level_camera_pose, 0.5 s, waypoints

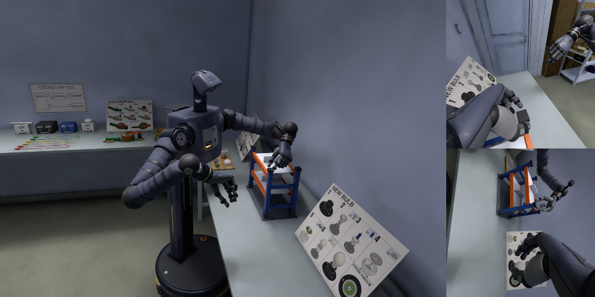R 40 572 865, 48 82 -32, 58 -3 81, 24, tips 15 28 124, 24 67 126, 6 66 126, -10 40 66, -21 39 60. L 244 563 1148, -56 82 -13, -18 4 98, 18, tips 14 -24 124, 15 -70 125, 7 -43 72, -10 -41 64, -22 -40 57. Base. Camera 855, 1 38 92, 100 -3 0
R510643466548582468558497581024t500500500i500500500m500500500r500500500l500500500 L561641537444582487482504598018t500500500i500500500m500500500r500500500l500500500 B500500500

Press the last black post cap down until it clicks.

Rm500499500 L561639543444582487482504598018i500501500m500500502r500500501l500500503
